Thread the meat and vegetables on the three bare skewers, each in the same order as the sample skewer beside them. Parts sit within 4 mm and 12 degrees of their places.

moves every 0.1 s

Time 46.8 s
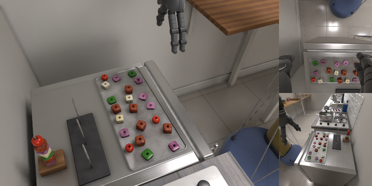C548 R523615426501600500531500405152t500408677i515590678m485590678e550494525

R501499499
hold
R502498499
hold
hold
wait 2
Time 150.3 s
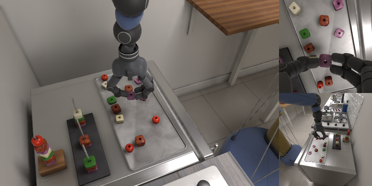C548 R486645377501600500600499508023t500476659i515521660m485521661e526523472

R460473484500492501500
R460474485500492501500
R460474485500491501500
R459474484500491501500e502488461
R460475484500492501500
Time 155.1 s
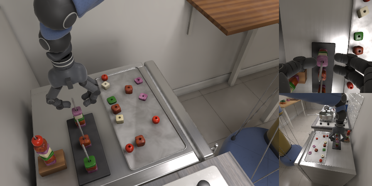C548 R443644368500600500594501535039t500468659i515529660m485530661e527527433

R520494529e495489539
R533497525500501500500e496488544
R540501524500504500500
R541505525500508499500
R539510527500510499500
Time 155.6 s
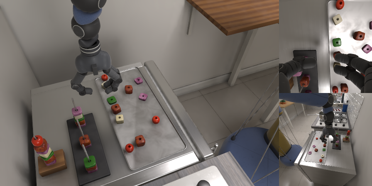C548 R461645382499600500596501527040t500468659i515530660m485531661e525521462

R536513529500510499500
R534516531500510499500
R532516532500510499500
R530516531500510499500e505509535
R528514528500509499500e505509529
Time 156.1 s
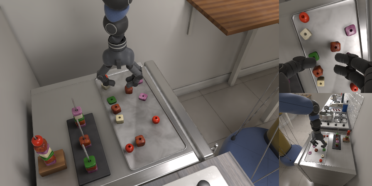C548 R479654399499600499600501508040t500468659i515530660m485531661e527526486

R522511521
R515507514500502499500
R508503506
R503500501
hold
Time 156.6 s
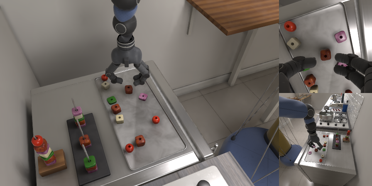C548 R484657405500600499600500504040t500468659i515530660m485531661e529528494

hold
hold
hold
R500498500
hold
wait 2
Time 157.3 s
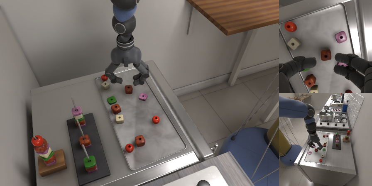C548 R484657405500600499600500504040t500468659i515530660m485531661e529528494

R502510500
R502521500
R501524499
R501519499
R502513499
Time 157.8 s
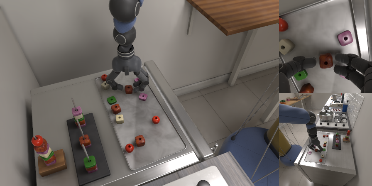C548 R484668405500600500600500504040t500468659i515530660m485531661e528534492

R502507499
R502503500
hold
hold
R501498499
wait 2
Rt500508500i500495500m500494500
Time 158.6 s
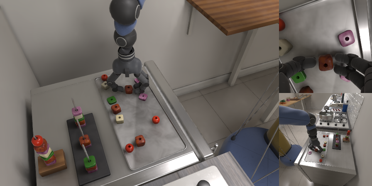C548 R484669405500600499600500504040t500468659i515530660m485531661e528535492

hold
Ri500495500
Ri500495500m500494500
Rt500497500i500495500m500499500
Rt500497499i500499499m500499499
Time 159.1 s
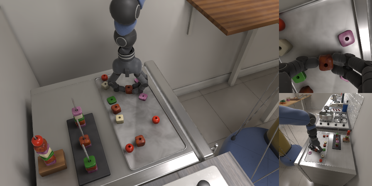C548 R484669405500600499600500504028t500473659i515523661m485524661e528535492

Rt500500499i500499499m500499499
Rt500503498i500500499m500498498
Rt500501499m500499499
Rt500502500i500498500m500498500
Ri500498499m500498500
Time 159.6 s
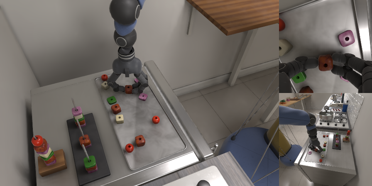C548 R484669405500600499600500504028t500473658i515523660m485524660e528535492

Rt500502500i500497499m500497500
Ri500498499
Rt500503499i500497499m500497499
hold
hold
Rt500503499m500497499
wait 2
R500486499
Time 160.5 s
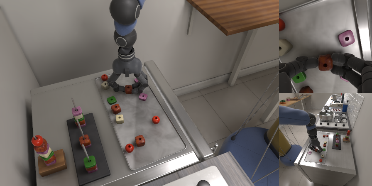C548 R484669405500600499600500504026t500474659i515522660m485523660e528535492

R498472496e500485497
R492463489500499500500t500504498i500497499m500497499
R485460481501498500500
R477460474501496500500
R473466470500494500500t500504499m500496499
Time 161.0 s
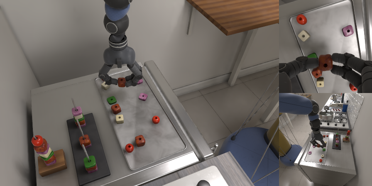C548 R477651397500600500600500508026t500474658i515522660m485523660e527525485

R471468467500494500500
R471469467500494500500e496486454
R471469467500493501500
R471469467501493501500
R470470467501494501500
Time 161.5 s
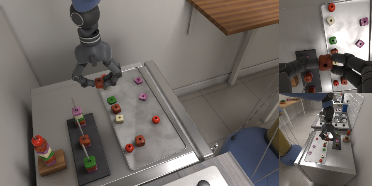C548 R459634379501600500598499520025t500474658i515522660m485522660e526517461

R471471467500494501500
R472472469500494501500e506494441
R474473471500495501500e510489437
R480477476500497501500
R487484484
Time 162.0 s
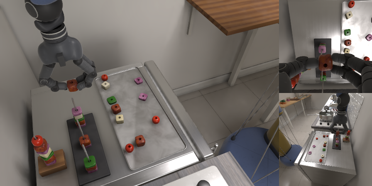C548 R443620363501600500595499530025t500474658i515522660m485522660e529511431

R494493493
R500497499
hold
R502499500500500501500
R502499499
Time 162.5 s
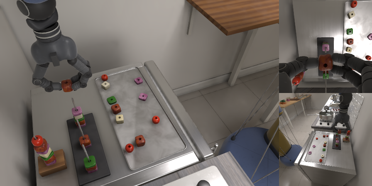C548 R441619362500600499595500530025t500474658i515522660m485522660e530512427

hold
hold
hold
hold
R503499501
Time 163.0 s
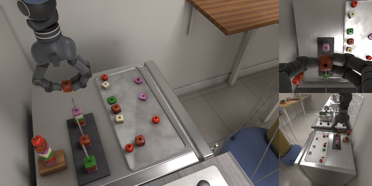C548 R441619361500600500595500530025t500474658i515522660m485522660e530512427

hold
hold
hold
R502510501
R502521502
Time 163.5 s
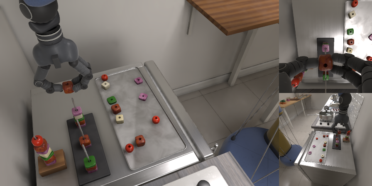C548 R442622362500600500595500530025t500474658i515522660m485522660e530512428

R502523502
R501518501
R502513500
R503509499
R502507500
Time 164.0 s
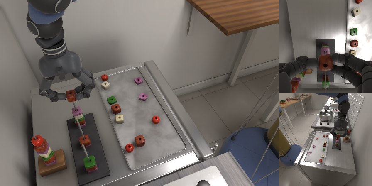C548 R442631362500600500595500530025t500474658i515522660m485522660e529518428

R502508500
R502512500
R502516500
R502522500
R502525499
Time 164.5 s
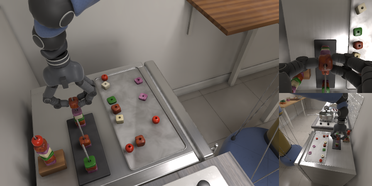C548 R441641363500600500595500530025t500474658i515522660m485522660e528524427

R502520499
R503512500
R502504500
hold
hold
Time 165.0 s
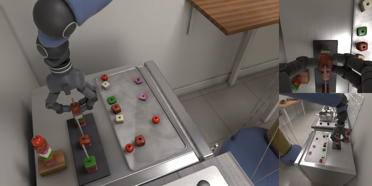C548 R441646362500600500595500530025t500474658i515522660m485522660e528528427

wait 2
R502499500t500502499i500499500m500498499
Rt500499500i500499500m500499500
Rt500498500i500502500m500502500
R502497500t500497500i500503500m500503500
R502487500t500496500i500505500m500505500
R503478501t500495500i500506500m500507500
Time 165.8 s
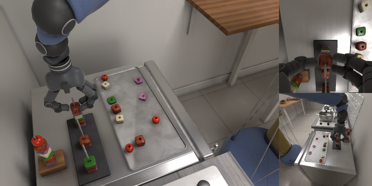C548 R441643362500600500595500530033t500470659i515526660m485526660e528527427

R504476509t500497500i500505500
R506481519m500503500
R511487530
R517494536
R520498531e497492537
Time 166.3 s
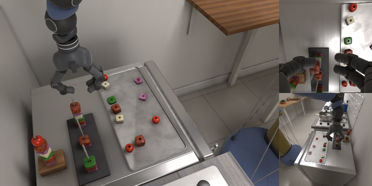C548 R447636377499600499595501530039t500468659i515530660m485530661e526518446

R522502524
R520509528500501499500
R514515538500503499500
R508518544500504499500
R505520545500504500500
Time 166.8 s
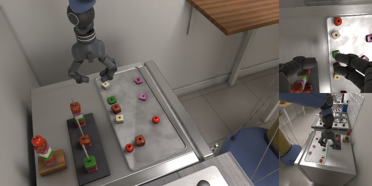C548 R454644396500600499597500525039t500468659i515530660m485530661e526518469

R504520544500504500500
R504520545500504500500e502513530
R504519542500503500500e503510527
R504516538500503500500
R503512530
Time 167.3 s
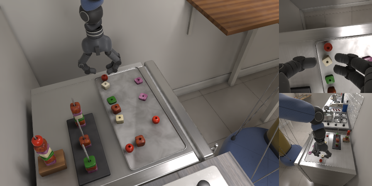C548 R456655419500600499598500519039t500468659i515530660m485530661e528522488

R502508521
R502503509
R502500502
hold
hold
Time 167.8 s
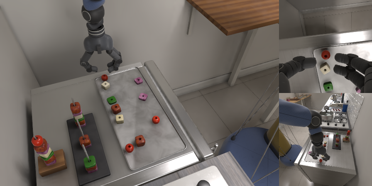C548 R456657423500600499598500519039t500468659i515530660m485530661e529524492

hold
hold
R501498499
R501498498
hold
R501498499
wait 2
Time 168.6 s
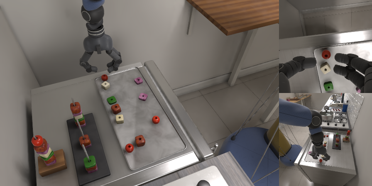C548 R456657423500600499598500519039t500468659i515530660m485530661e529524492

R501510500t500503500i500499500m500499499
R501522500t500505499i500498499m500497499
R501525499t500502500i500499500m500499500
R500519499t500502499i500498499m500498499
R501514500t500503499i500498499m500498499
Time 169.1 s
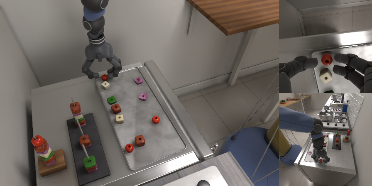C548 R456667423500600500598500519034t500471658i515528660m485528660e528530490

R502508500t500503499
Rm500498500
Rt500498501i500501501m500500501
Rt500500501i500499500m500499500
R501499499t500499501i500501501m500500501
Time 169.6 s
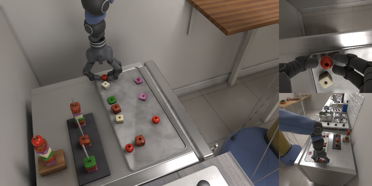C548 R456670423500600499598500519031t500473658i515527659m485527660e528532490

Rt500499501i500499501
hold
Rt500504500i500496500m500495500
R502498500i500495500
Ri500495500m500495500
Rt500503500i500495500m500495500
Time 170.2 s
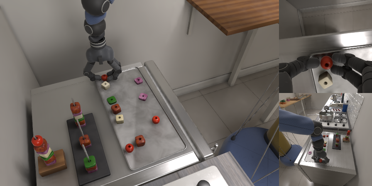C548 R456670423500600499598500519024t500476658i515523660m485522660e528532490

Ri500495500m500495500
Rt500498500i500495500m500499500
Ri500495500m500501500
Rt500501499i500500499m500499499
Rt500504498i500500498m500497498
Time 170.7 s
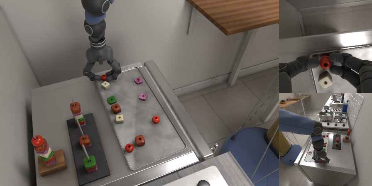C548 R456670423500600499598500519022t500475659i515518660m485520660e528532490

Rt500505498
Ri500498499m500496499
Rt500503499
hold
hold
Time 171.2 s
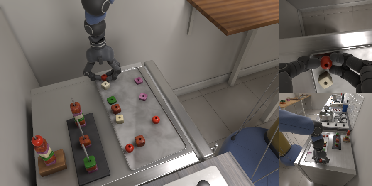C548 R456670423500600499598500519019t500478658i515519659m485519660e528532490

R501485498i500497499
R500472495t500503499
R498463486e498484486
R496462475t500502500i500499500e496484475
R493464464e495486466
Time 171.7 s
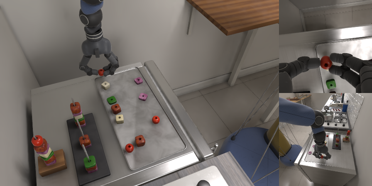C548 R454656417500600499598501519018t500478658i515519659m485518660e528524486

R492467456
R491470454
R491472454
R491473453
R491473453
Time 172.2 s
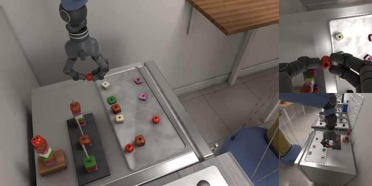C548 R448640392500600499598500519019t500477659i515519660m485518660e526518464

R492473454
R492473453
R491474454
R492475457
R495480466
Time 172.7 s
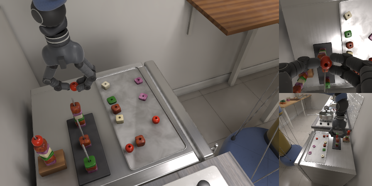C548 R442626367500600499598500519019t500477659i515519660m485518660e528516435

R497486477
R499492489
hold
hold
hold
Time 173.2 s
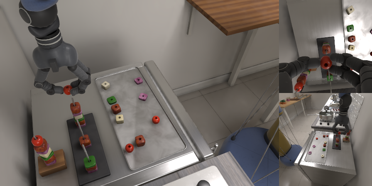C548 R441623361500600499598500519019t500477659i515519660m485518660e529516427

hold
hold
R503499500
hold
hold
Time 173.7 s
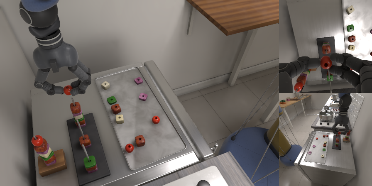C548 R441623361500600500598500519019t500477659i515519660m485518660e529516427

hold
hold
R503509502
R503518504
R503518503
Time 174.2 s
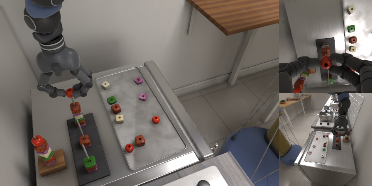C548 R441628362500600500598500519019t500477659i515519660m485518660e529518428

R502512501
R502508500
R502508499
R502512499
R502516500
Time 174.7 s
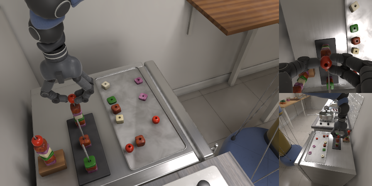C548 R441635362500600500598500519018t500477659i515519660m485518660e528522428

R502515500
R503511500e502511488
R503505500
hold
R502499500500501500500
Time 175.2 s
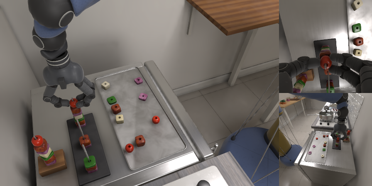C548 R441640362500600500598500519018t500477659i515519660m485518660e528525428

hold
Rm500499500
hold
Rt500501500
Rt500499500i500501500m500501500
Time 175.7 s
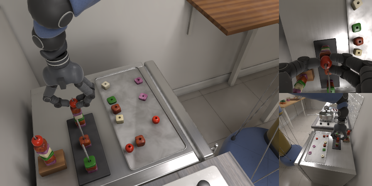C548 R441640362500600500598500518019t500477659i515519660m485518660e528525427

Rt500497500i500502500m500502500
R503496500t500496500i500504500m500504500
R503486500t500495500i500505500m500505500
R503475501t500495500i500507500m500508500
R507470506t500497500i500506500m500506500
